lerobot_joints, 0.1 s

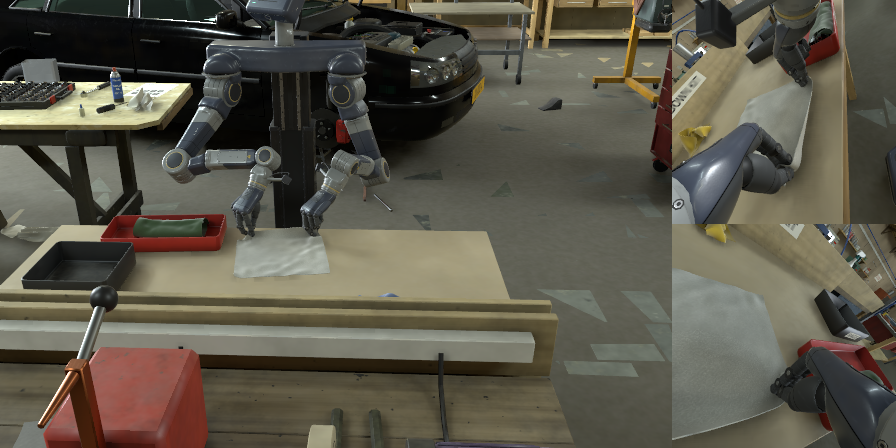R joints 27 47 -97 106 11 -109 107, 412 -87 844, 0 0 -100, 81 -58 0, 0, tips 17 49 123, 26 47 125, 6 52 126, -10 43 56, -22 42 51. L joints 68 19 -80 109 40 -80 -31, 411 111 845, 0 0 -100, -61 79 0, 0, tips 15 -40 124, 24 -48 125, 6 -47 125, -10 -43 56, -22 -42 51. Torso joints 591. Base. Camera 2263 274 1744, -90 -4 -43, -4 100 -1
{"right_j1.pos": 26.8, "right_j2.pos": 46.9, "right_j3.pos": -96.9, "right_j4.pos": 105.6, "right_j5.pos": 11.2, "right_j6.pos": -109.4, "right_j7.pos": 106.7, "right_grip.pos": 0, "right_thumb_x.pos": 16.9, "right_thumb_y.pos": 49.2, "right_thumb_z.pos": 122.9, "right_index_x.pos": 26.1, "right_index_y.pos": 46.8, "right_index_z.pos": 124.6, "right_middle_x.pos": 6.2, "right_middle_y.pos": 51.6, "right_middle_z.pos": 126.5, "right_ring_x.pos": -9.8, "right_ring_y.pos": 42.6, "right_ring_z.pos": 55.7, "right_little_x.pos": -22.0, "right_little_y.pos": 41.7, "right_little_z.pos": 50.9, "left_j1.pos": 68.2, "left_j2.pos": 19.0, "left_j3.pos": -80.2, "left_j4.pos": 109.2, "left_j5.pos": 39.8, "left_j6.pos": -79.8, "left_j7.pos": -31.4, "left_grip.pos": 0, "left_thumb_x.pos": 14.5, "left_thumb_y.pos": -40.4, "left_thumb_z.pos": 124.4, "left_index_x.pos": 23.8, "left_index_y.pos": -48.4, "left_index_z.pos": 125.1, "left_middle_x.pos": 5.9, "left_middle_y.pos": -47.4, "left_middle_z.pos": 125.3, "left_ring_x.pos": -10.3, "left_ring_y.pos": -43.0, "left_ring_z.pos": 56.1, "left_little_x.pos": -22.0, "left_little_y.pos": -41.8, "left_little_z.pos": 50.9, "t1.pos": 590.9, "forward.pos": 0.0, "left.pos": 0.0, "turn_left.pos": 0.0}

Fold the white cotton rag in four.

{"right_j1.pos": 27.2, "right_j2.pos": 47.0, "right_j3.pos": -97.0, "right_j4.pos": 105.9, "right_j5.pos": 11.2, "right_j6.pos": -109.4, "right_j7.pos": 106.6, "right_grip.pos": 0, "right_thumb_x.pos": 18.9, "right_thumb_y.pos": 72.1, "right_thumb_z.pos": 110.5, "right_index_x.pos": 18.5, "right_index_y.pos": 33.9, "right_index_z.pos": 117.9, "right_middle_x.pos": 4.7, "right_middle_y.pos": 37.1, "right_middle_z.pos": 117.9, "right_ring_x.pos": -9.9, "right_ring_y.pos": 42.1, "right_ring_z.pos": 55.9, "right_little_x.pos": -21.6, "right_little_y.pos": 41.7, "right_little_z.pos": 50.9, "left_j1.pos": 68.2, "left_j2.pos": 19.0, "left_j3.pos": -80.2, "left_j4.pos": 109.2, "left_j5.pos": 39.8, "left_j6.pos": -79.8, "left_j7.pos": -31.4, "left_grip.pos": 0, "left_thumb_x.pos": 18.6, "left_thumb_y.pos": -67.4, "left_thumb_z.pos": 112.4, "left_index_x.pos": 19.2, "left_index_y.pos": -34.7, "left_index_z.pos": 118.9, "left_middle_x.pos": 4.6, "left_middle_y.pos": -35.0, "left_middle_z.pos": 118.0, "left_ring_x.pos": -10.4, "left_ring_y.pos": -43.2, "left_ring_z.pos": 56.0, "left_little_x.pos": -21.4, "left_little_y.pos": -41.0, "left_little_z.pos": 51.2, "t1.pos": 590.9, "forward.pos": 0.1, "left.pos": -0.2, "turn_left.pos": 0.0}
